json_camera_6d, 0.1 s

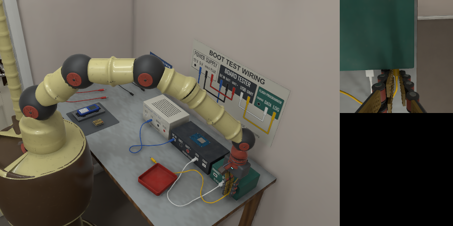R 241 317 1307, -7 80 59, 63 49 -60, 10. Base. Camera 1065, 8 -80 -59
{"arm": {"position": [0.241, 0.317, 1.307], "rotation": [0.771, -0.330, 0.544, 0.633, 0.493, -0.597], "gripper": 0.010}, "base": [0.000, 0.000, 0.000]}

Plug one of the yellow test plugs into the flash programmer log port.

{"arm": {"position": [0.240, 0.317, 1.305], "rotation": [0.772, -0.330, 0.543, 0.632, 0.493, -0.599], "gripper": 0.025}, "base": [0.000, 0.000, 0.000]}
